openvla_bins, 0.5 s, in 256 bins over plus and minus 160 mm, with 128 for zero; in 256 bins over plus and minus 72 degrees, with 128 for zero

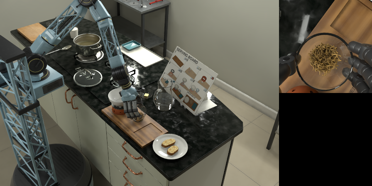R -11 109 2019, 36 82 45, -31 56 -77, 95, tips 0 -62 176, 30 51 178, 0 56 178, -30 49 178. Base. Camera 1367, 0 -80 -60

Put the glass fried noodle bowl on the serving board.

128 128 128 128 128 128 167 128 116 128 128 136 128 128 139 128 128 134 128 128 128 128
